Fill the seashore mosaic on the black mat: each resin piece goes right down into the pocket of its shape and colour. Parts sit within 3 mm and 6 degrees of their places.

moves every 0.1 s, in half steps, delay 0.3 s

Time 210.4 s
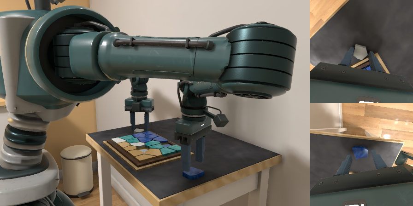C512 R526578408501600500438500421059e534507334 L485584499499600500597501474042e431502542

L500490500
L500470500
L502458494500488500500
L501462479500468500500
L503472462500446500500
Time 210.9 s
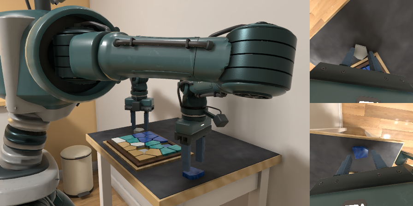C512 R526578408501600500438500421059e534507334 L485581499499600500597501474041e430500542

L505486448500426500500e535490487
L507494440500414500500e545492481
L507496438500410500500
L505496439500410500500
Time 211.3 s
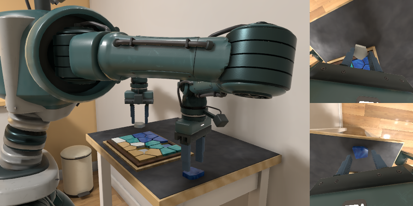C512 R526578408501600500438500421059e534507334 L486575491499600500599501512041e434498541

L505498439500408500500
L505498439498408499500
L505500439498410499500e544500471
L505500439500410500500
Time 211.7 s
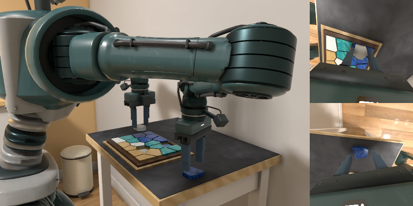C512 R526578408501600500438500421059e534507334 L487574478499600501569501572041e445498535

L505500439500408500500
L505502439500408500500
L505504439500408500500
L505504439500408500500
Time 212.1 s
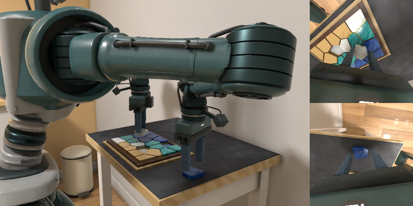C512 R526578408501600500438500421059e534507334 L488574464499600500507500600041e455499528

L505506439500410500500
L507510445500418500500
L505516456500434500500e530508464
L503514473500458500500
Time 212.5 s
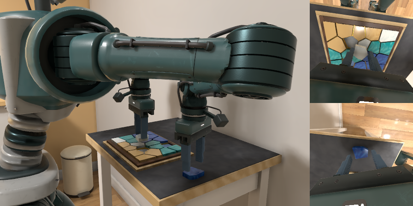C512 R526578408501600500438500421059e534507334 L489575451499600500442499581041e464501519

L502506489500482500500
hold
hold
L499500502
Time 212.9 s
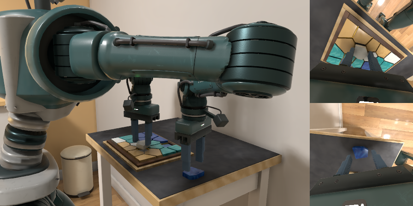C512 R526578408501600500438500421059e534507334 L490577444499600500418499558041e469503514

R502504501 L499504502
R502514501 L498508499499500497500
R500522500 L498512499
R500522500 L500514500500500500500
R500516500 L500512500
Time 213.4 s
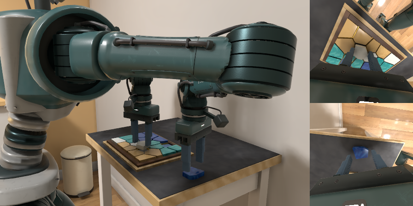C512 R526579408501600500438500421059e535507335 L490578445500600500418500557041e469503514

L500510500
L500508500
hold
R500500500
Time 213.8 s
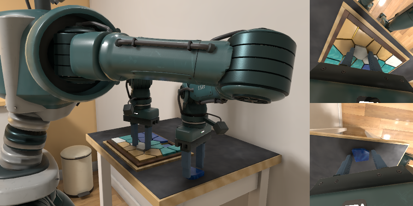C512 R526583408501600500438500421059e535509335 L490581445500600500418500557041e469505514

hold
hold
R500500500500500500484 L500500500500500500510
L500500500500500500505
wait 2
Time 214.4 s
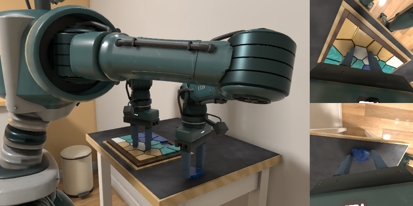C512 R526583408501600500438500421059e535509335 L490581445500600500418500557041e469505514

hold
hold
R500488500 L500494500
R500468500 L500484500
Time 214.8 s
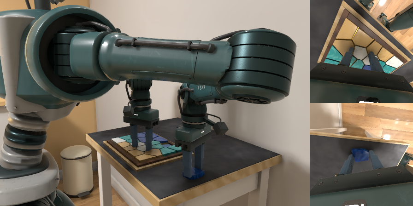C512 R526583408501600500438500421047e535509335 L490581445500600500418500557046e469505514

R496458510500510500500 L491478504
R491460525500528500500e514482523 L474476512
R485470545500548500500e522484547 L457482520
R480482561500566500500e528492568 L440492528
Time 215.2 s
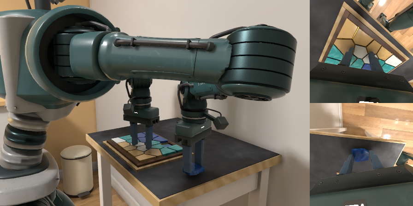C512 R526577409501600500436501423047e535507335 L489578445500600500418500557046e468504514

R477492569500576500500e529500578 L438502527
R476496570502580501500e525504580 L450510523501500503500
R475498569502580501500e519504581 L467510515
R475500569500580500500 L485506505
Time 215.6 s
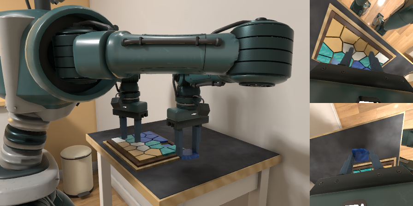C512 R522573421501600499408501460047e541505349 L477576450500600500418500557046e463502521

R476500570500580500500
R476502570500580500500
R475504569503580499500
R475506569501580498500
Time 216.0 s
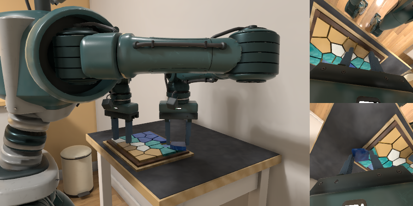C512 R517572436500600499402501519047e544506367 L473578452499600500418499557046e461502523

R479510563500572500500
R482516550500558500500e491508556
R490516531503538499500
R496508514 L500500500
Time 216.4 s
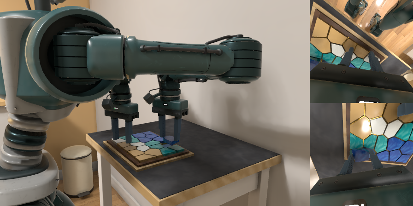C512 R511574451500600499429501570047e543509383 L473578452499600500418499557046e461502523

R499502502500502500500
hold
R500500500500500500500
hold
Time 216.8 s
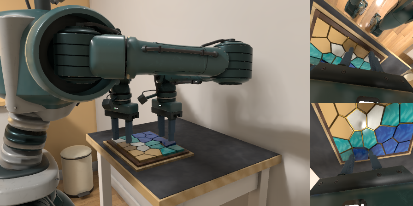C512 R510576455501600500442501581043e542510388 L473578452499600500418499557046e461502523

R500500500500500500460
R500494500500500500460
R500484500500500500460
R513486506500502500500
R529498514500504500500
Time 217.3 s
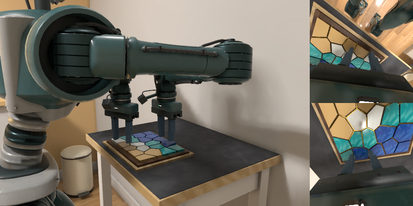C512 R510576455501600500442501581037e542510388 L473578452499600500418499557046e461502523

R538510519500506500500
R538520519500508500500
R526518514
hold
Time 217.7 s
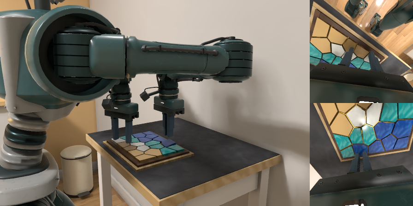C512 R514574457501600500444501583001e542510388 L473578452499600500418499557046e461502523

R502500501
hold
hold
R502504501
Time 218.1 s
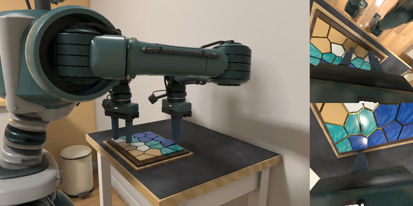C512 R518577460500600500446501584000e542511389 L473578452499600500418499557046e461502523

R502510501500502500500
R500514500
R500512500
R497508498
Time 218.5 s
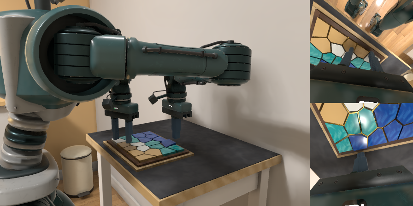C512 R519578460500600500447500585000e542511389 L473578452499600500418499557046e461502523

R493504496
R492500495
R492500495
R493500496
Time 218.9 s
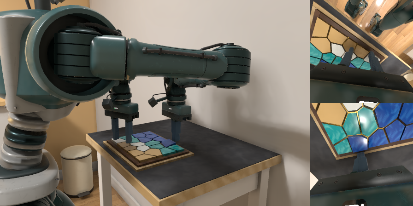C512 R518579460501600500447500585000e542512389 L473578452499600500418499557046e461502523

hold
R500496500
R500490500
R488490492
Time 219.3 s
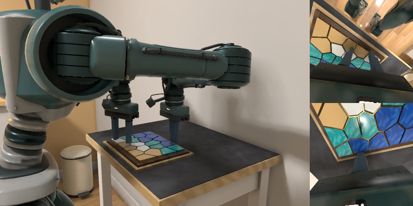C512 R517579459501600500447500585000e542512388 L473578452499600500418499557046e461502523

R473496483
R475502484
R488508492
R498512499
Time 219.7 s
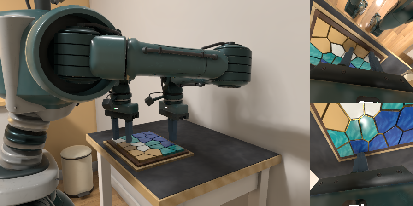C512 R514578457501600500447501585000e542512388 L473578452499600500418499557046e461502523

R500510500
R500506500
hold
R500494500
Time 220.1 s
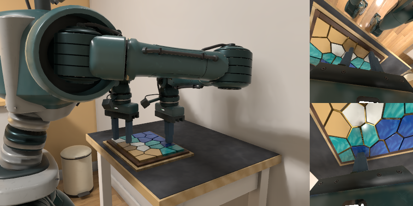C512 R512580456501600500447501585000e542513387 L473578452499600500418499557046e461502523

R500484500
R500476500
R500474500
R500482500
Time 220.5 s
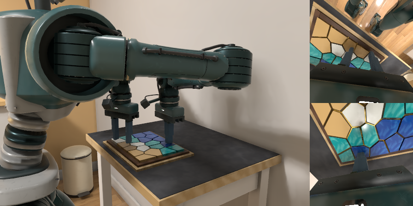C512 R512579456501600500447501585000e542512387 L473578452499600500418499557046e461502523

R500492500
hold
hold
R513502509
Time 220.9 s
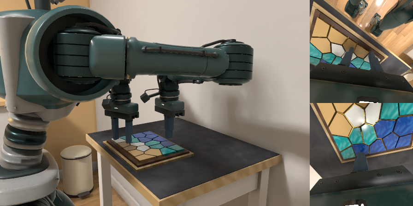C512 R512575456501600500447501585000e542510387 L473578452499600500418499557046e461502523

R525504516500498500500
R529508518
R525512516500498500500
R515508510
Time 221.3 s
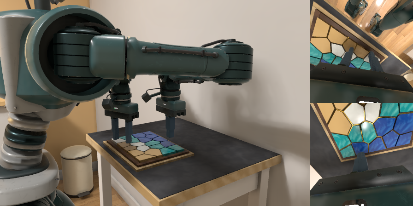C512 R515575458501600500446501584000e542511388 L473578452499600500418499557046e461502523

hold
hold
hold
R499508502
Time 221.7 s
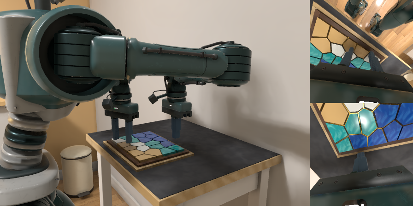C512 R518577460500600500446501584000e542511389 L473578452499600500418499557046e461502523

R499514502
R500514500
R500510500
R497506498
R492502495
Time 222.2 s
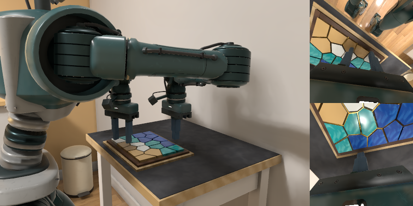C512 R518578460500600500446501584000e542512389 L473578452499600500418499557046e461502523

R490500494
R492500495
hold
hold
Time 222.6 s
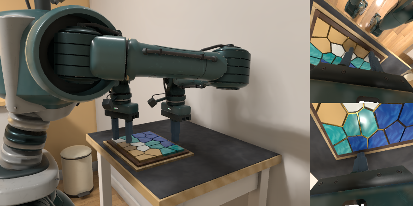C512 R517580459500600500446500584000e542513389 L473578452499600500418499557046e461502523

R500494500
R497488498
R483490489
R471498482e503494492
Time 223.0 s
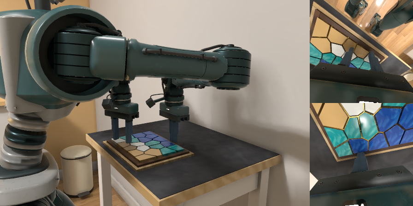C512 R516580459500600500446501584000e542513389 L473578452499600500418499557046e461502523

R478506486e501496498
R492510495
R498510499
R500508500
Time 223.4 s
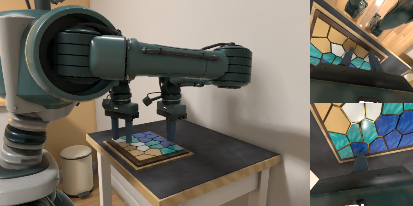C512 R512578456501600500446500584000e542512388 L473578452499600500418499557046e461502523

hold
hold
R502492501
R500482500
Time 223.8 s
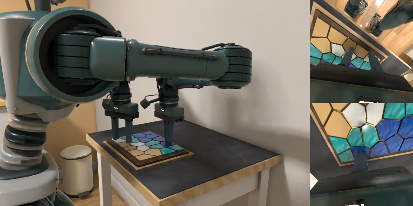C512 R512580456501600500446501584000e542512388 L473578452499600500418499557046e461502523

R500476500
R500476500
R500484500
hold
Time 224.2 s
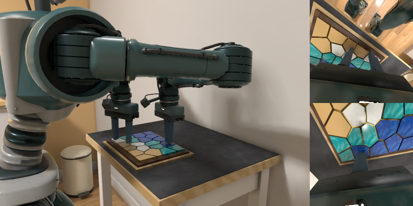C512 R512578456501600500446501584000e542511388 L473578452499600500418499557046e461502523

hold
hold
R516446479 L503442528
R533400452 L506392561
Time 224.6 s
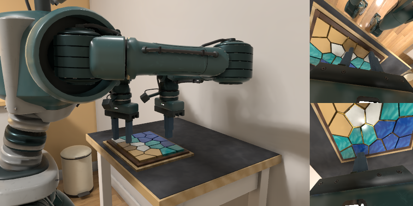C512 R512575456501600500446501584000e542510387 L473578452499600500418499557046e461503523

R546422428 L505416589
R555472410 L508468610
R564498401 L513494620e395498556
R561504404 L512498622
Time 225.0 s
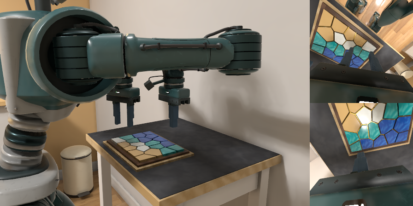C512 R518561447501600500446500584000e544503375 L474563463499600500418500557046e449494532

R550514418 L511502621
R536522440 L510506618
R520516468 L510514599
R506506490 L506520573
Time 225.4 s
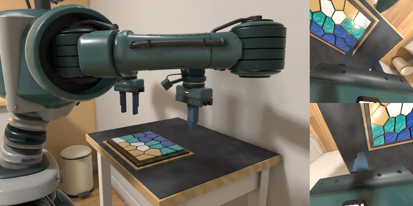C512 R531562427500600500446500584000e541504352 L477562490499600499418499557046e426495543

L503516540
hold
hold
hold
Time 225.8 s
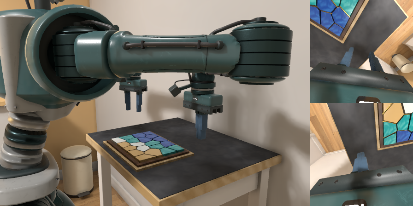C512 R533564423500600500446500584000e540505347 L478565506499600499418499557046e417498545

hold
hold
hold
hold
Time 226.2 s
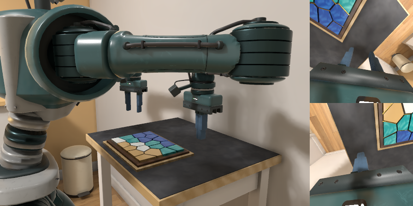C512 R533564423500600500446501584000e540504347 L479565506499600500418499557046e417498545

hold
hold
hold
hold
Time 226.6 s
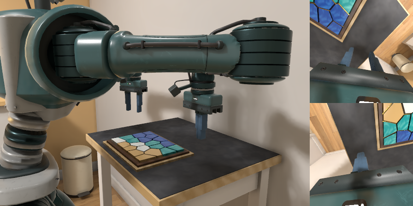C512 R533564423500600500446501584000e540504347 L479565506499600500418499557046e417498545

hold
hold
hold
hold
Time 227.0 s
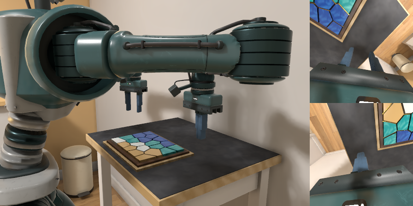C512 R533564423500600500446501584000e540504347 L479565506499600500418499557046e417498545

done
